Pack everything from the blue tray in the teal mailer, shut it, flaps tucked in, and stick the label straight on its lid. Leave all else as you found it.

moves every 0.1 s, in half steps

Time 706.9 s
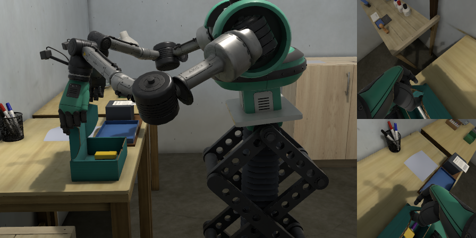C516 R420585603494588454470542585009t515530624i516564625m506544574r490540566l479539559e487552664 L419584543489588546518456588024t515480624i515425626m506457574r490460566l479461560e486552484

R489478505519446516500t500504499i500496499m500500499r500500499l500500499 L490490494491546511500e504482478
R488470503522448519500t501509497i501491497m500500497r500500497l500500497 L490488494489544511500e504480478
R490462501525448522500t501510497i501490497r500500497l501500497 L491484496487544514500
R494462500527450524500t501508498i501493498m500500497r500500497l501501497 L493482496485542514500
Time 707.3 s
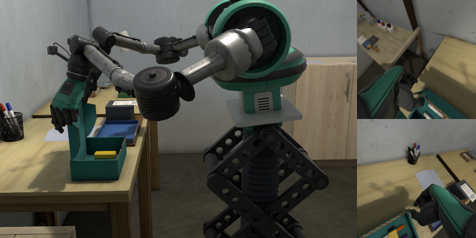C516 R418580604498593464439527574001t516535623i516558623m506544572r490540564l479539557e487546668 L418582541496590542545464582027t515482625i515424626m506457574r490460566l479461560e487548480

R497464497527452524500m500500497r500500497l501501498 L493476498485542514500
R500470494529452523500t499493502i499508503m500500504r500500503l500500503 L493474498483540515500
R504476491532454525500t499495502i499506503 L494474500484540517500
R505480488532456525500t499494502i499506502m500499503 L496480499486540516500
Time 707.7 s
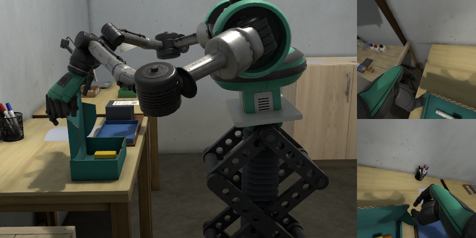C516 R417573604490598485412498547001t515535623i516559625m506543573r490540565l479539558e488542671 L416577541497595531573481566027t515482625i515424626m506457574r490460566l479461560e488545477

R508484485532456525500m500500501 L497484497488542516500
R510486475530456527500l500500501 L499486498488542518500
R509486458526458528500e501490504 L499488498490542517500e521488469
R509492433521462530500e488494487 L502492499490542517500
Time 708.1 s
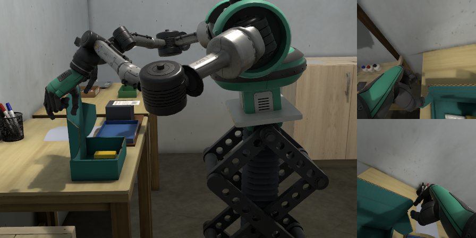C516 R418570599474596500405474515004t515533624i516561625m506543574r490540566l479539560e489541673 L416574540494597524591495542027t515482625i515424626m506457574r490460566l479461560e492544471

R508496407510470530500 L501492498490544517500
R505504397503480532500 L501494498492544515500
R504508401500490531500 L501492498492544515500
R505506428500498537500 L502494499492542517500
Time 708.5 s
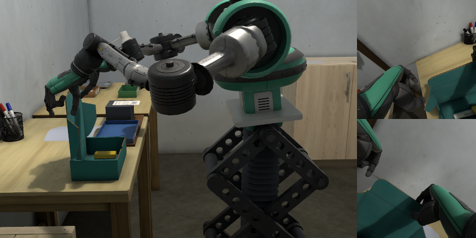C516 R418570582455590500410455499004t515533624i516561625m506543574r490540566l479539560e483544664 L415573539491598520599506516027t515482625i515424626m506457574r490460566l479461560e497542466

R507502465498500546500e496522476 L504494499492542517500
R509500494498500552500e508520498 L504496499492544517500
R511502503498500554500e511524503 L504494501492544515500
R515508502498500554500e512530497 L504496501492544515500
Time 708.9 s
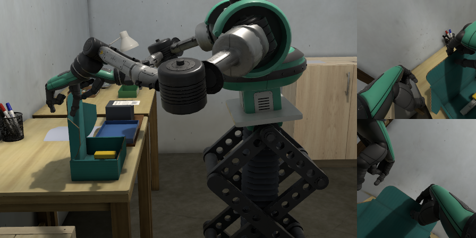C516 R419570575426567500433426499004t515533624i516561625m506543574r490540566l479539560e483549660 L416572539485597517596519480027t515482625i515424626m506457574r490460566l479461560e502541461

R517514502498500554500e508530492 L503496497492544517500
R517516502500500554500 L503496497492544517500
R517520502500500552500t500499500i500499500 L503496497492544515500
R515522502499500550500i500497500 L502494499492544515500
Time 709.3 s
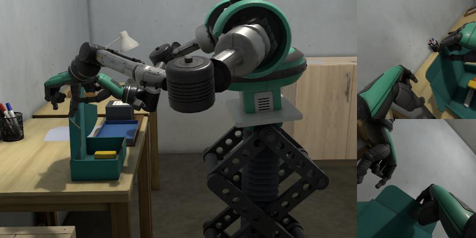C516 R421571575408540500460408499006t515533624i515565626m506543574r490540566l479539560e485555658 L417571539480597516585526454027t515482625i515424626m506457574r490460566l479461560e505539458

R513526503499502550500i500495500e502528468 L501496498492544515500
R515526502500502539500t501499500i501493498 L501498498494542514500
R521524502t501504499i502487497m500500499r500500499l500500499 L501498498494538514500
R523526502499500504500t501507498i502483495m500500497r500500497l500500497 L502498499495534512500
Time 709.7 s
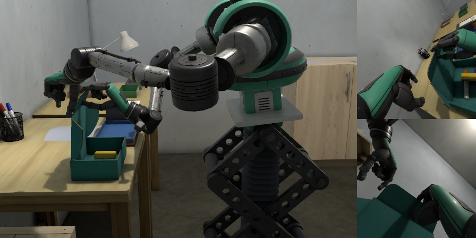C516 R426574575401510499490401499009t515534623i514571627m506543574r490540566l479539560e486560653 L417570538474595518562531428027t515482625i515424626m506457574r490460566l479461560e507538457

R523532502t502509498i503480495l501500497 L500498500494528510500
R518542504i503480495m500500497r500500497e520532497 L500500500496520507500
R509550504m500500497r500500497l501501497e524536498 L498502499
R501552504t500503499m500500497
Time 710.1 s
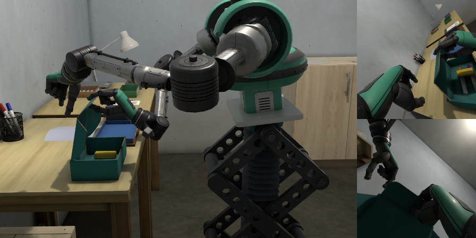C516 R431578575400510499490400500000t516541622i516566625m506543570r491540562l479539557e489565653 L417569538471594519550532419027t515482625i515424626m506457574r490460566l479461560e507539457

R497542503502502499500m500500497r500500497l500500498
R494540502t500501500m500500497r500500497l500500498
R490536503m500500497l500500498
R493520504m500500497r499501498l500501498
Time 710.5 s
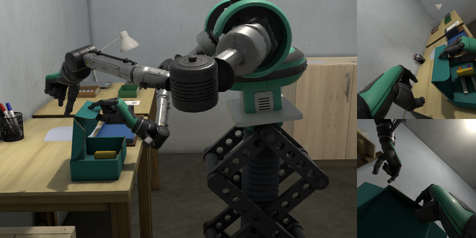C516 R431586575400509499491400499000t516543621i516564625m506544566r491540559l479540553e490568651 L417570538472594519550531419027t515482625i515424626m506457574r490460566l479461560e507539457

R497500503t499489503i500498500m500500509r499500508l500499507
R499494502t499488503i500498500r499502506l500499507
Rr500500507
Rt500497501i500494500r500500502
